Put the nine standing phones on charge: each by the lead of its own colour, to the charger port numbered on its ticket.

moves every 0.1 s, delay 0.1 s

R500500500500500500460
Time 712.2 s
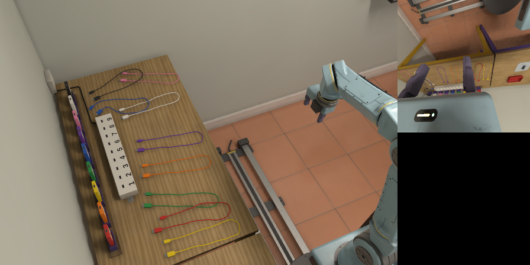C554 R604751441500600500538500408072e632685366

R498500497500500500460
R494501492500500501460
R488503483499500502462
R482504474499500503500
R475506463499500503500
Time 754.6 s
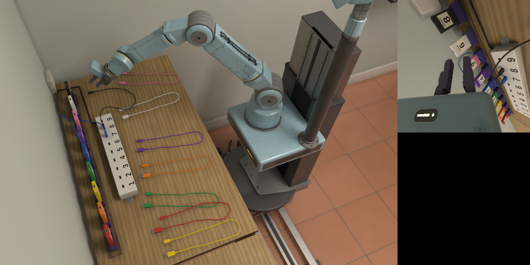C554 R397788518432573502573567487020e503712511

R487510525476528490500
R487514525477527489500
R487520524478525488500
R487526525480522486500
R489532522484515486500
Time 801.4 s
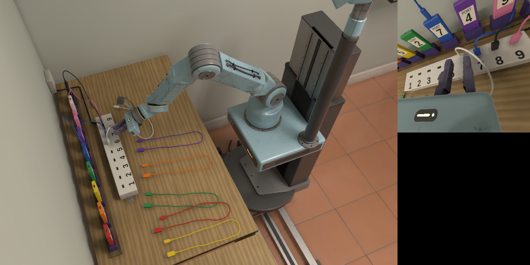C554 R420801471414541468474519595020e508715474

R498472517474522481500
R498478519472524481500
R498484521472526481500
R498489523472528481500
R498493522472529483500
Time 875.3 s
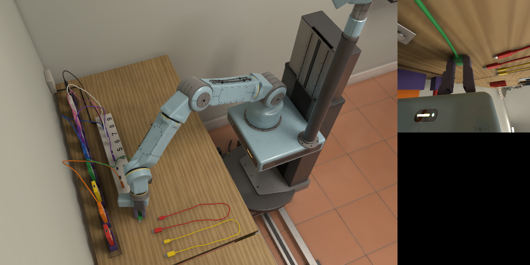C554 R453826388501594466600500503016e500737458

hold
hold
R500494500500501500500
R500488501499504499500
R500479501497511498500
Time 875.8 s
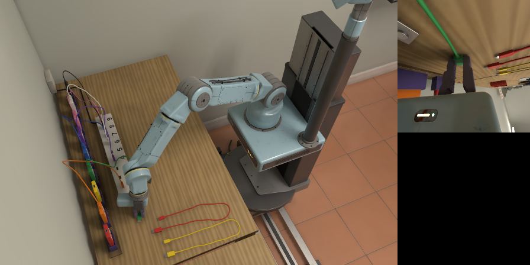C554 R452826389501594466600500502015e500736458

R499474502495519497500
R500472503491529496500
R500474503488537495500
R499477504487540494500
R499481504486541494500
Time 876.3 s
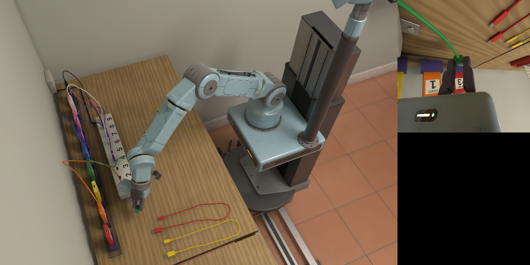C554 R452812390489589455591491459015e506724462

R499483504484542495500
R498484506483543495500
R497486509481542494500
R496488512480541493500
R496490515478540493500
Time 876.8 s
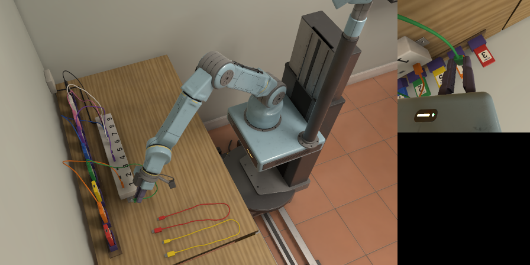C554 R451803393458576450534463414015e518713463

R496492515477538493500
R495493518475537492500
R495493519473536492500
R495494520472533493500
R495496519473530494500
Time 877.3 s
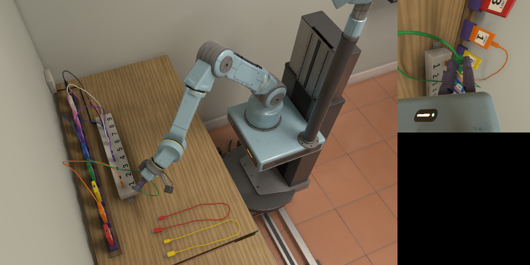C554 R448798403434563459468427440015e516709472

R495498521471529494500e481507524
R495498522469528494500e477510528
R494499523468527494500e473514531
R495499522467525495500e474516530
R493499523466525495500e479515525
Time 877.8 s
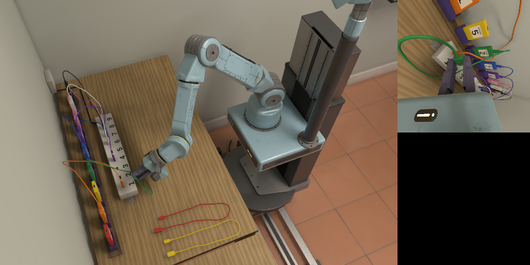C554 R446797414420550467444418511015e505713486

R493500522465523495500e484513519
R492502522464522496500e485514518
R490503521462521496500e483517519
R485507517462518495500e480523521
R479513510465512494500e476531523
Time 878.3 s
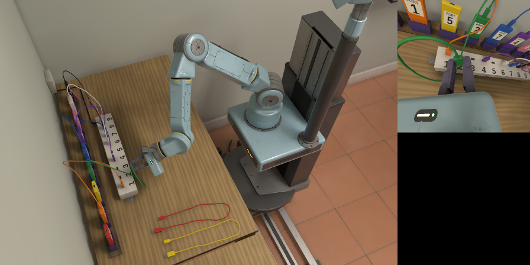C554 R442797426411538474458456580015e495721498

R475519501473505494500e476535522
R475522494483498494500
R481521492491496496500
R489515495496497498500
R495509497
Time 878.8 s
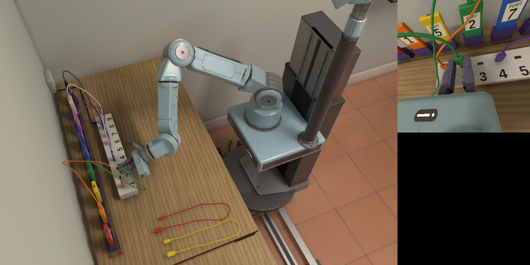C554 R430807427413535466464499593015e484738508

R499504499
hold
R500500500
hold
hold
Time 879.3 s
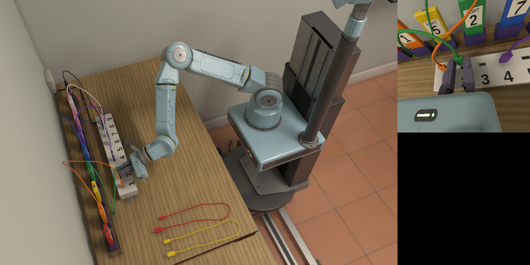C554 R429809426413535465462500593015e483741508

R501504499500500499500
R501507499
R500507500
R500505500
R500505500
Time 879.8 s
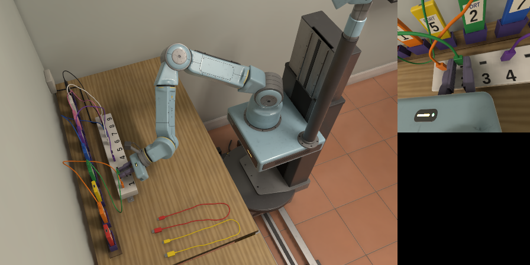C554 R429811426414536465462500593015e482742508

R500505500
R499506500
R500509500
R500511500
R499514500
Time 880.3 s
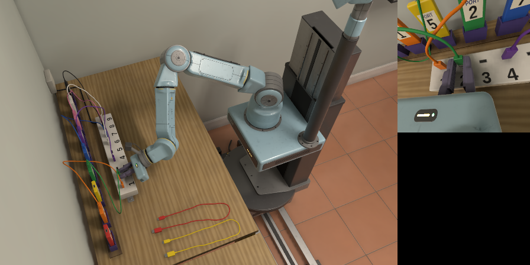C554 R429813426413535465462500593015e481744508

R499516500
R499518500
R499515500
hold
hold
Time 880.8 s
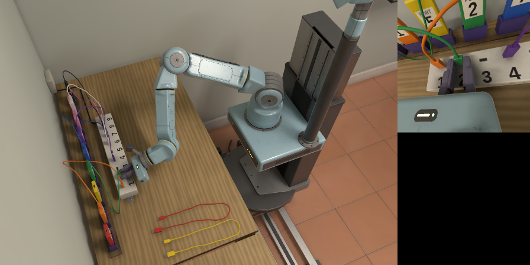C554 R429814426413533464462500593015e480747507

R499517500
R499518500
R499519500
hold
hold
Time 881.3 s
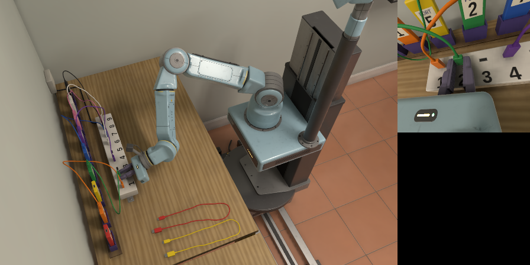C554 R429815426412532464462500593015e480747508

hold
R500511500
R500505500
R500501500
R500499500
hold
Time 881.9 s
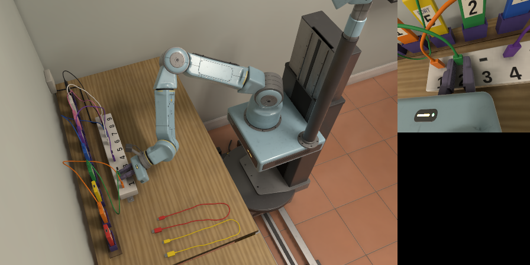C554 R429815426413535465462500593015e480746507

R500498500
hold
hold
R500499500500500501510
R500500500
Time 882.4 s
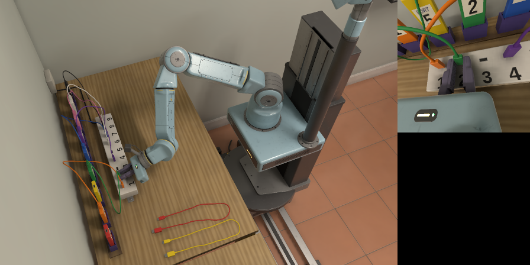C554 R429815426414537465462500593015e481745507

R500500501
R500501503
R503500504
R507498504
R511496504
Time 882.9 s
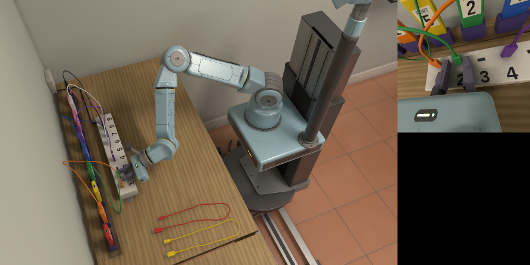C554 R429815427413536465462499593025e481744508

R513495505
R512495505
R510496504
R506498502
hold
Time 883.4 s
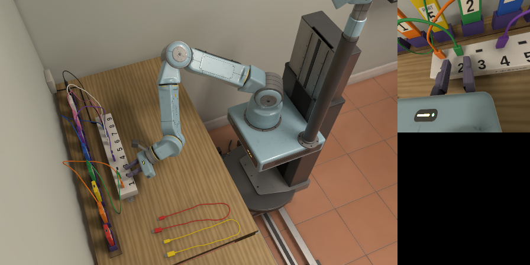C554 R435812429414536465462500593025e482741510

R500500500
hold
R500499500500500500495
R501496499501498500500
R502490498503495502500
R503481496508490504500
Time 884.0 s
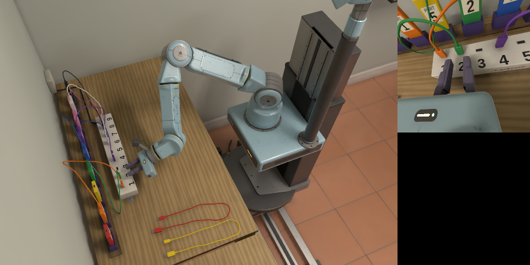C554 R436811429414536464461499592020e483740510

R504475494512485505500
R507468491517480508500
R510468488522477511500
R513471485525476513500
R514475483527476515500
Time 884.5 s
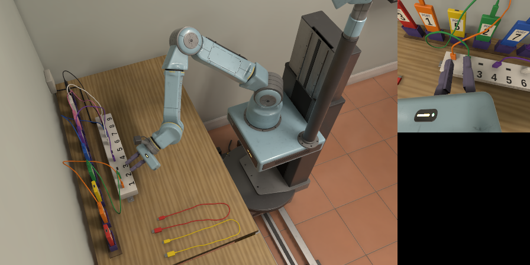C554 R439797425423537448438470572020e493723511

R515481481528476516500
R517485480529475517500
R518490480529475518500
R517494480528476518500
R518497479527475518500
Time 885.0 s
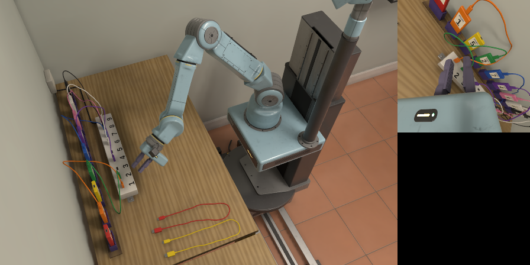C554 R448787415437546437435425510020e508707500

R518499479527475518500
R518501479527475518500
R519503478527474519500
R519506479526475518500
R519509479526476517500
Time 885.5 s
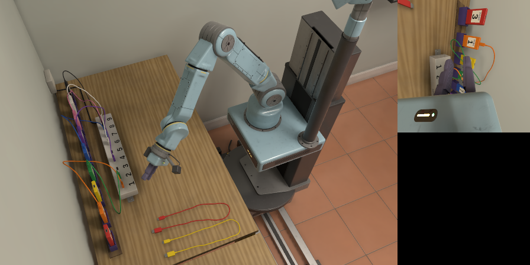C554 R458787403450559437476421444020e520702485

R519512479527476516500
R518515481527478514500
R517520482527480511500
R517525482527483508500
R516532484527488503500
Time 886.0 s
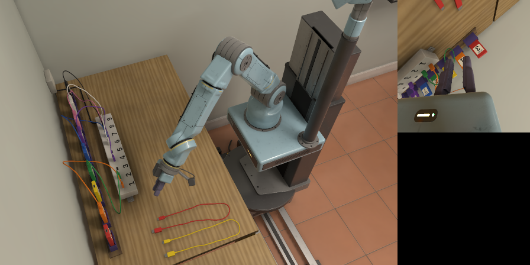C554 R468794393456575451527459413020e532703465

R515538485527493498500
R512538490522499495500
R509534494515504493500
R506525497509506493500
R503517498505505495500
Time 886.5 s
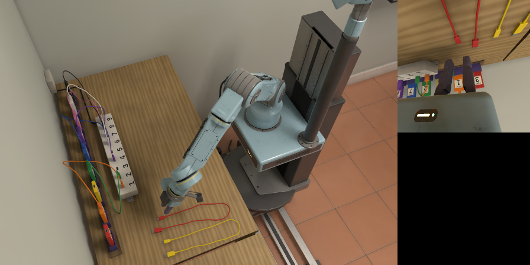C554 R475813386464592483536497407020e537716443

R502508499
R501502500501501499500
hold
hold
R498503500500499500500
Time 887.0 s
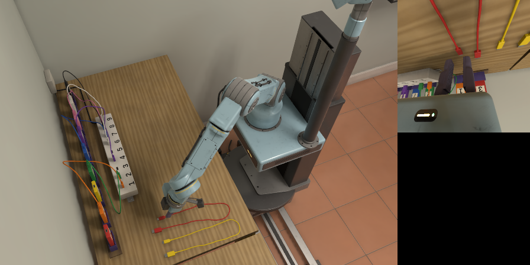C554 R476817386468594490531500405020e536719440

R495507500500498500500
R492512499499497500500
R491515499499497500500
R492516499500498500500
R494513499500498500500
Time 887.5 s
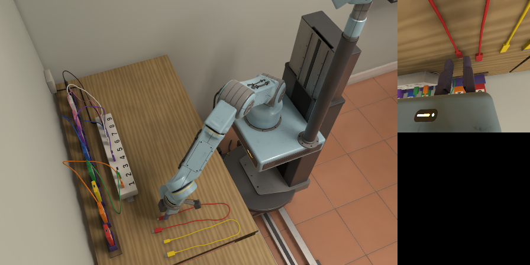C554 R473822385468594488535499406020e532723439

R496509499
R497505500500500500480
R499502501
R499501502
hold
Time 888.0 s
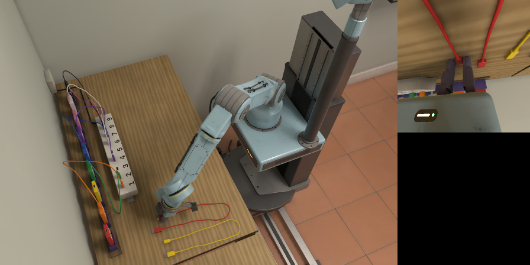C554 R471826385469594487536500407012e529726438

R500500501
hold
hold
hold
hold
R500495500
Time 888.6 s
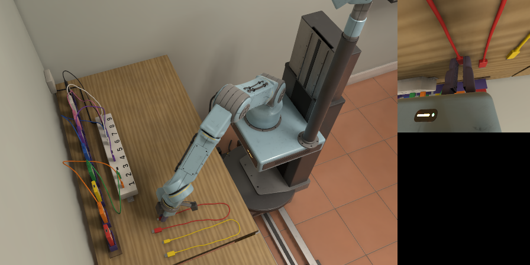C554 R471826386469594487536500407011e529725438

R500487500499500501500
R499474499496500503500
R497463498493499505500
R495454496487499506500
R493450494481500506500
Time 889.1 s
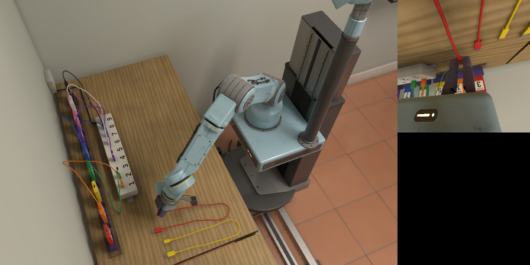C554 R470813385464591480537494407011e532719442

R491449492475503504500
R489456491471507499500
R487465490469514493500
R486473490468521487500
R486481490469525483500
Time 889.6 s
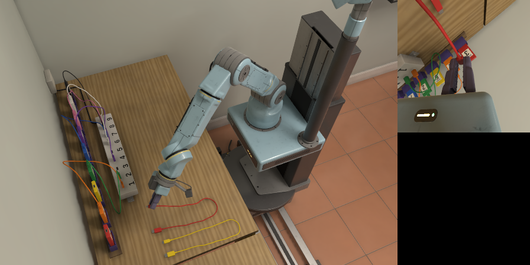C554 R464790380458572444521448417011e529707460

R485486491470527481500
R485491491471528479500
R485494492472528479500
R485496492472529478500e489508498
R486497492472528479500e489509497
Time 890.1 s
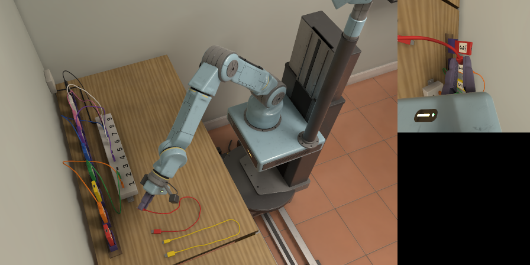C554 R455784375447553434454417470011e519710465

R485498492471527479500e486512499
R484499493470526479500e484515499
R483499492469526480500e482516499
R483499492469525481500
R481501492469525481500
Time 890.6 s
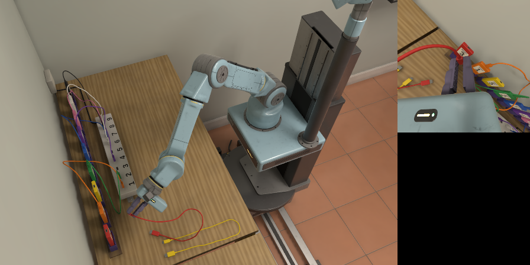C554 R448783371433541438429441537011e513716464

R479502492470525483500
R476503491473526485500
R474505491477526487500
R475510491483522490500
R478513493490516494500
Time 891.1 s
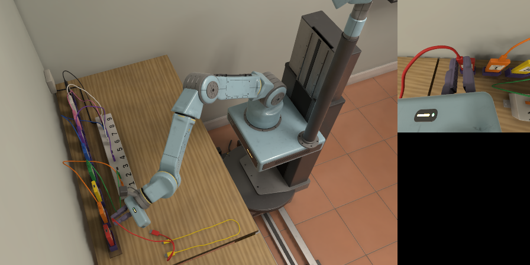C554 R435785366417535456450492587011e506729457

R484512495495510497500
R492509497498504499500
R496505499
hold
hold
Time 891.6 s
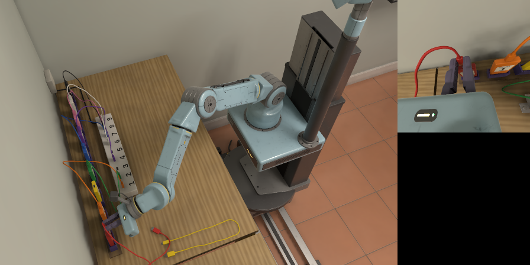C554 R428790364414536464462501592011e504738451

hold
hold
R500503501
R501506501501501500500
R500507501
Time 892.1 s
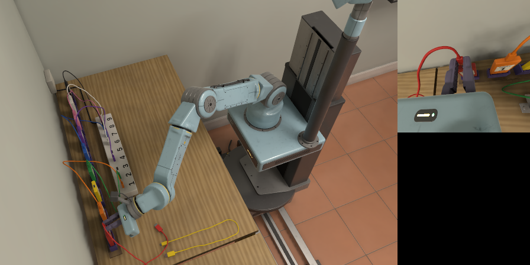C554 R429791365414536464462500592011e504739451

R500505500500500500500
R500504500
R500505500
R500506500
R501507500
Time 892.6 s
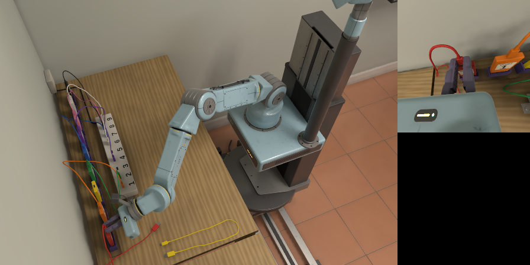C554 R428794365413535465462500593011e503740450

R501509500
R500512500
R500513500
R500513500
hold
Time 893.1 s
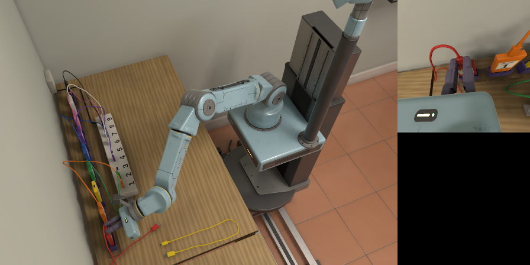C554 R429795365413533464462500593011e503741449

hold
hold
R500509500
R500505500
R500502500
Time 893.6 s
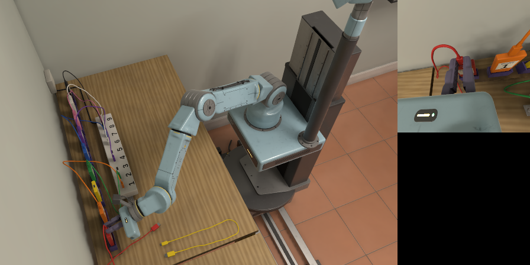C554 R429795365413534464462500593011e503741449

R500501500501500498510
hold
hold
hold
hold
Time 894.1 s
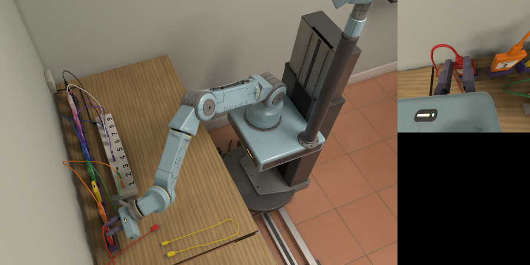C554 R429795365414536465462500593021e503741450

R500500501
R500500502
R503498503
R506497504
R510495505
R513495505
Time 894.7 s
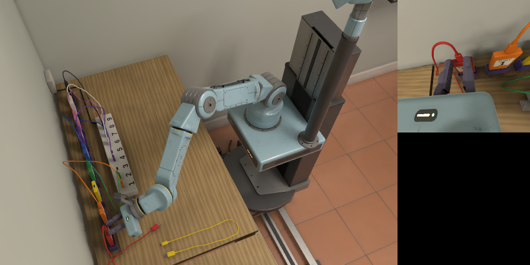C554 R430794366414536465462500593021e504739451

R513495505
R511495504
R506498503
hold
hold
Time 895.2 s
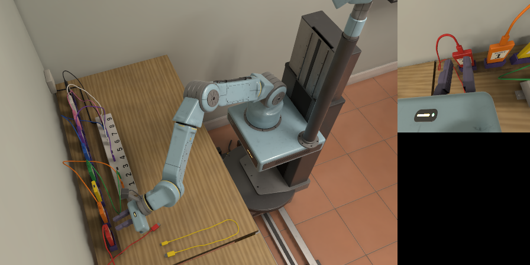C554 R436792368414536465462500593021e506733453

hold
R504500500500497500503
R509499501501492499500
R516498504502486497500
R523498506503479495500
R531499507505473493500
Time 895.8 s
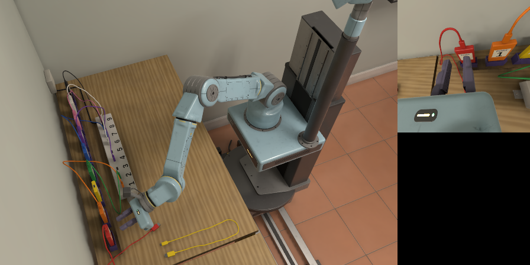C554 R440792369419538455451500587024e505729457

R535500508508469492500
R534502508510471491500e498484530
R529504507512474491500
R525505505512477492500
R520505504512482493500
